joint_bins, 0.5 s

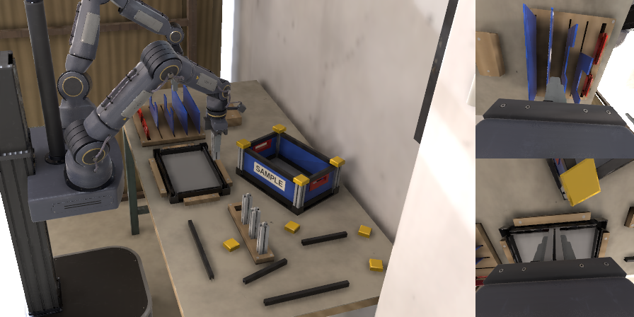R joints -12 42 7 91 -29 57 35, 497 -95 89, 0 0 -100, -1 -100 0, 24. L joints -10 20 -17 102 -17 57 -87, 440 278 146, 0 0 -100, -100 0 0, 0. Torso joints 504. Base. Camera 6 -1636 1086, 29 79 -54, 95 -32 4

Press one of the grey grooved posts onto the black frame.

87 163 133 93 131 140 166 0 128 128 128 128 128 128 128 1 128 128 128 128
